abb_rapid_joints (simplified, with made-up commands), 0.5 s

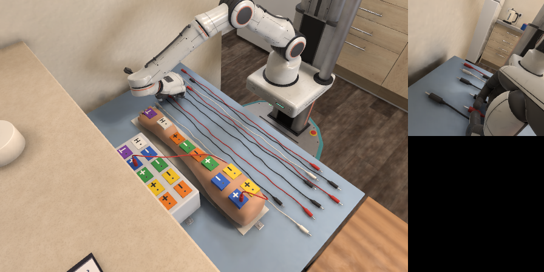R joints 14 45 74 -68 125 128, 545 -252 0, -9 -27 -96, -99 -4 11, 0, tips 25 51 154, 26 77 157, 9 62 99, -14 58 88, -30 57 80. Torso joints 362. Base. Camera 1013 553 860, -39 -48 -79, -74 67 -3
MoveAbsJ [13.8,45.0,73.7,-67.6,125.3,128.1], v10, fine, tool0;
g_MoveTo 0.0;
Set_thumb [24.6,51.1,154.5];
Set_index [26.3,77.3,156.7];
Set_middle [9.1,61.8,99.5];
Set_ring [-13.9,57.8,88.3];
Set_little [-30.0,56.9,79.7];
Set_torso [362.0];
Set_base [0.0,0.0,0.0];

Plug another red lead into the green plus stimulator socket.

MoveAbsJ [12.5,43.2,72.5,-68.9,129.5,125.1], v80, fine, tool0;
g_MoveTo 0.4;
Set_thumb [25.7,60.0,151.3];
Set_index [28.1,69.2,152.7];
Set_middle [9.2,62.8,95.1];
Set_ring [-13.9,58.8,85.3];
Set_little [-30.0,56.9,76.7];
